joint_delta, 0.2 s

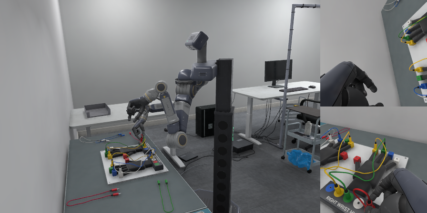R joints 10 41 -63 71 72 -56 -2, 434 138 834, -44 37 -82, 64 77 0, 2, tips 15 35 124, 16 59 125, 7 45 62, -10 43 56, -22 42 51. L joints 84 39 -27 136 45 -111 -47, 321 448 1075, 20 61 -76, -95 31 0, 11, tips 15 -28 125, 15 -65 125, 6 -44 74, -10 -41 66, -21 -39 60. Torso joints 580. Base. Camera -264 1507 1451, 36 -90 -25, -93 -36 -4

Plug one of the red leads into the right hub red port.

R499506494512481499518501t500500500i500501500m500500500r500500500l500500500 L500500500500500500500501t500501500i500500500m500500500r500500500l500500500 B500500500
